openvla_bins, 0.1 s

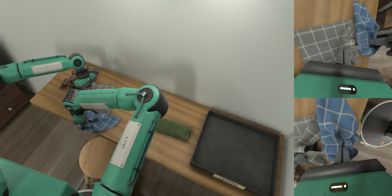R -311 117 1034, 1 53 85, -2 85 -53, 4. L -299 -10 1105, 24 83 50, -47 55 -69, 2. Base. Camera 927, 0 -60 -80

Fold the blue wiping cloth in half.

128 128 127 128 128 128 0 128 128 128 128 128 128 0 128 128 128
